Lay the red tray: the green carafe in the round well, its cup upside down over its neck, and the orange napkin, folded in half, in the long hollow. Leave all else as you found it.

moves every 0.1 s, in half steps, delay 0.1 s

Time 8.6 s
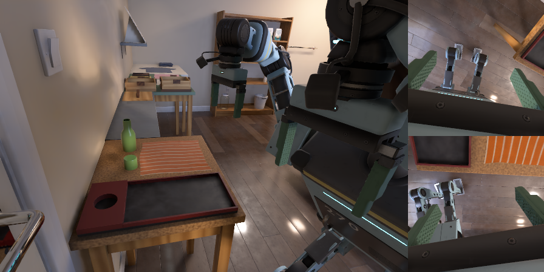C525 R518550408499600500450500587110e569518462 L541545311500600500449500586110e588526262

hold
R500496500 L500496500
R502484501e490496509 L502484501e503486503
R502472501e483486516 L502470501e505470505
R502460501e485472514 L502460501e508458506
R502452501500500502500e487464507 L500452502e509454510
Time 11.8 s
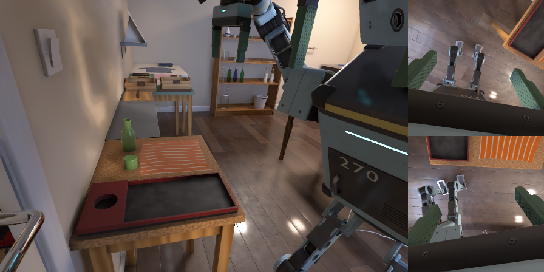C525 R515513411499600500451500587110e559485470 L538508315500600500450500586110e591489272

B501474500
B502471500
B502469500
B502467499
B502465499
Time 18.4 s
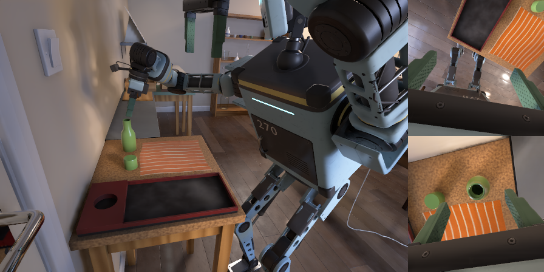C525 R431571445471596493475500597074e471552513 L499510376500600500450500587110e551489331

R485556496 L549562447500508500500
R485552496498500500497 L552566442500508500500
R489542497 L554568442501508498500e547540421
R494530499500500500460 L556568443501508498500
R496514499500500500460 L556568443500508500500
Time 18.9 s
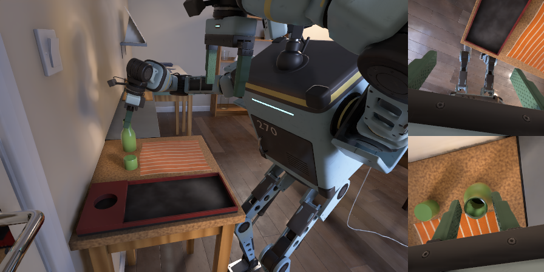C525 R427584444471595492476501597045e473556515 L512526362500600500457500590110e561500309

R498504499500500500468 L554570442500510500500
R500492498 L554570442500510498500
R501476494 L554570442500508498500
R502448489 L554568444500508500500
R503428479 L556570443500508500500e578548458
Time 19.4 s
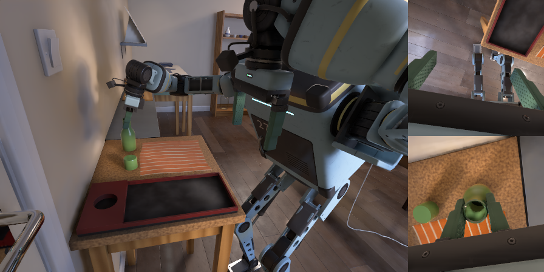C525 R426583444471596492475500597030e472556514 L527545346500600500465500594110e577514292

R507432453e472462453 L556570443500510498500e584546465
R510452423e466452438 L554568442500510498500
R510476407e468464428 L550564445500508500500
R512490398e472472420 L546556452500506500500
R512498398e477480415 L533540467500504500500
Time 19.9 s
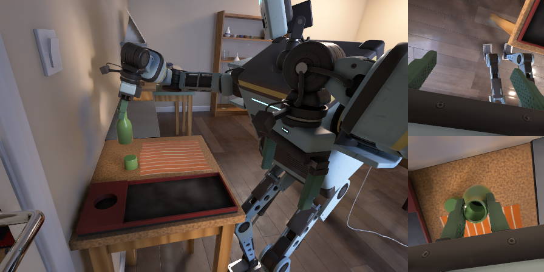C525 R428570428472596492476501597030e465547500 L542564331500600500473500596110e600527283

R510498399e482486410 L520524481500504500500
R512500396e487492406 L508512492
R514498396 L501504498
R512498396
R512496396
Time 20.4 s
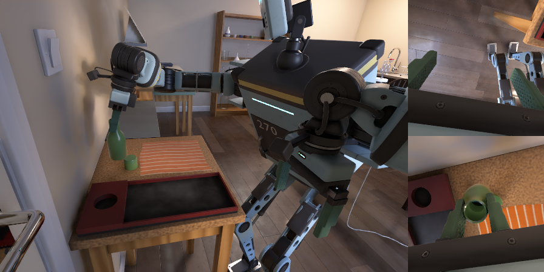C525 R432569400472596493476500597030e461544475 L547570326500600500476500597110e609531283

R512498396
R514498396
R511502403e523482410
R511506411e527484417
R506518433e524496439
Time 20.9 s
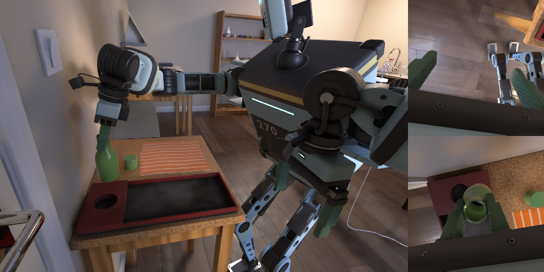C525 R435570372472596493476500597030e465540448 L547570326500600500476500597110e609531283

R504532456
R501536479
R500530490
R499514496
R502504500
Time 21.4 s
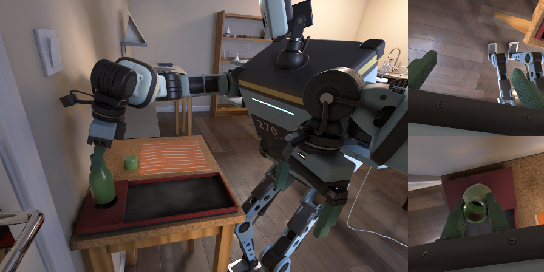C525 R436577361471595492476500597030e470542438 L547570326500600500476500597110e609531283

hold
hold
E502502
E519519
E548547
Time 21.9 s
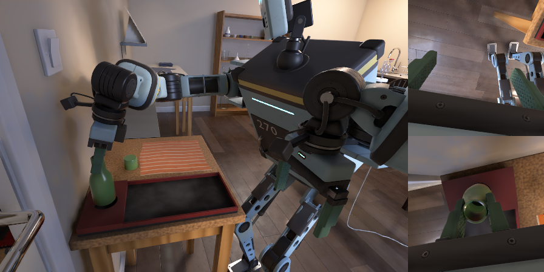C525 R437577361471595492475501597030e470542438 L547570326500600500476500597110e609531283

E577576
E593591
E587586
E561560
hold
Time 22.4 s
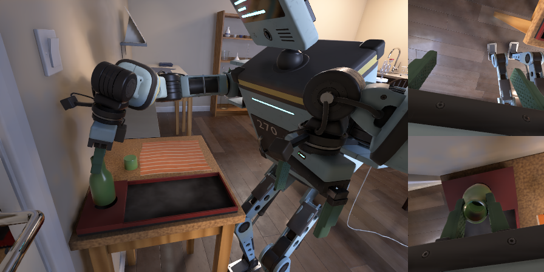C525 R437577361471595492475501597030e469542438 L547570326500600500476500597110e609531283

hold
hold
hold
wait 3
R500502500
R500506500
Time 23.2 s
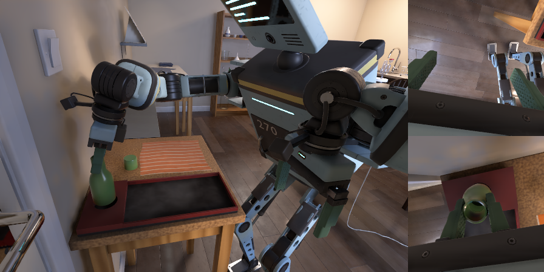C525 R437577361471595492476501597030e469542438 L547570326500600500476500597110e609531283

R502510500
R502510500
R500510500
R500510500
R500512500
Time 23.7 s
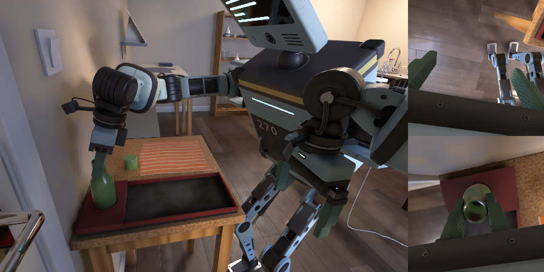C525 R437580361471595492475501597030e469544439 L547570326500600500476500597110e609531283

R500512500
R500510500
R500510500
R500510500
R500510500
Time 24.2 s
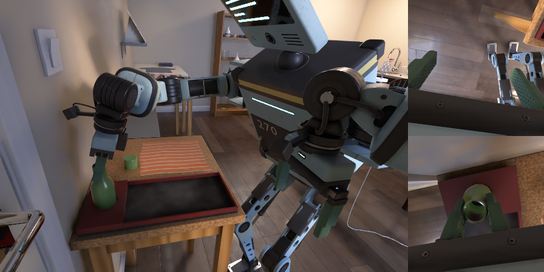C525 R437583361471595492475500597030e469546439 L547570326500600500476500597110e609531283

R500500500
hold
hold
hold
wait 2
R500500500500500500522
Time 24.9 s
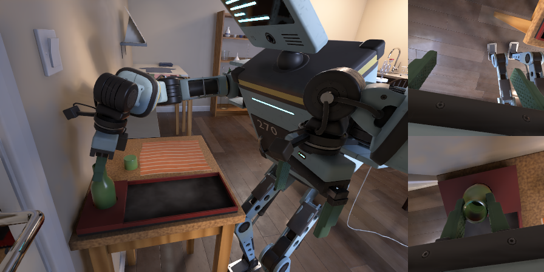C525 R437583361471595492475500597030e469546439 L547570326500600500476500597110e609531283

hold
hold
hold
R502496500
R504484501
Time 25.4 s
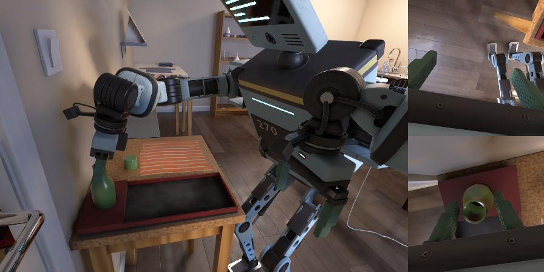C525 R437583361471595492475500597052e469546439 L547570326500600500476500597110e609531283

R509468504
R517446508
R521434522500500500511
R518448552
R511472583500500500524e470486581
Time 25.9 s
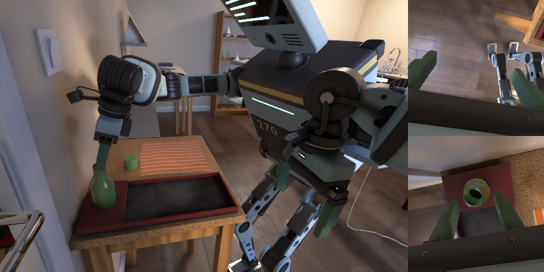C525 R440572363471595492475501597052e468541441 L547570326500600500476500597110e609531283

R506494602e468478607
R506508609502500499529e475492609
R505528606e484516607
R504544600
R504562592
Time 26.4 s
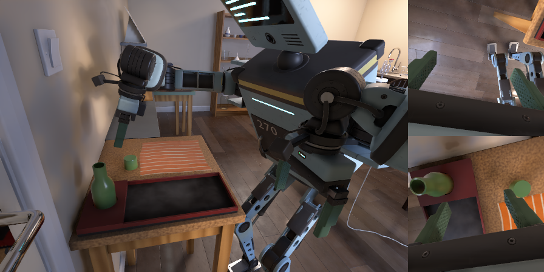C525 R442571389470595492475500597081e461540467 L547570326500600500476500597110e609531283

R504568583
R504568575500502498500
R503560564
R502542544
R500524525
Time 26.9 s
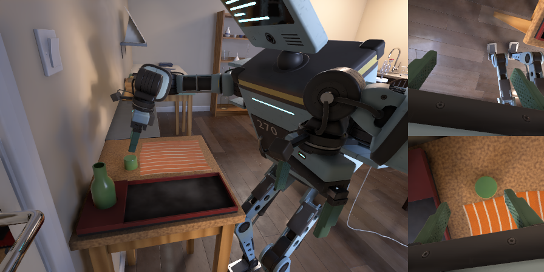C525 R443589412471595492476500597081e463551492 L547570326500600500476500597110e609531283

R502512511
R501504504
hold
hold
R496510499500500500495
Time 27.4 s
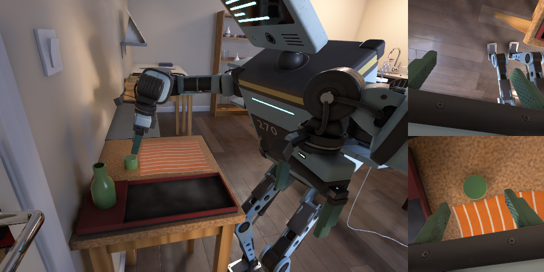C525 R443591414471595493476500597081e464551494 L547570326500600500476500597110e609531283

R492522498500500500489
R488536497e501508496
R485546494500500500494
R483552496
R484550496500498500500
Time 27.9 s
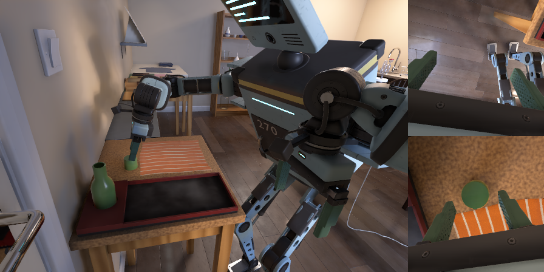C525 R440599413471596493476500597064e464554494 L547570326500600500476500597110e609531283

R488540497
R490526498500500500500
R496514499
R500504498500500500497
R500500500500500500497
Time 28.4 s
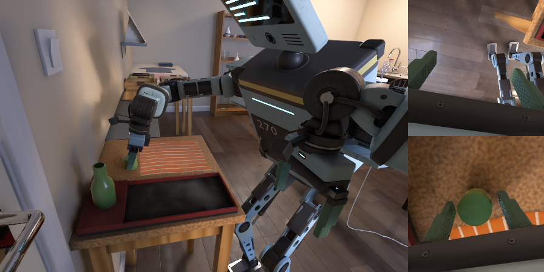C525 R438607413472596493475500597064e465558493 L547570326500600500476500597110e609531283

R500498500500500500460
R500500500500500500460
R500500500500500500460
R500500500500500500490
R500498500500500500490
R499486496500500500490
